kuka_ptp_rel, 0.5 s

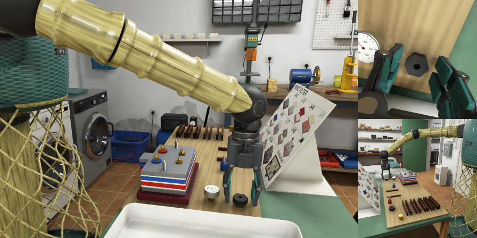R joints 89 42 65 75 96 65 -55, 867 -351 907, -1 0 -100, 100 -6 -1, 53. Torso joints 820. Base. Camera 793 -949 1266, -14 95 -27, 99 14 0

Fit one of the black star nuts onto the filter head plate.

PTP_REL {A1 -0.66, A2 0.20, A3 1.07, A4 0.08, A5 -1.08, A6 0.32, A7 -0.24}
GRIP(12.6)
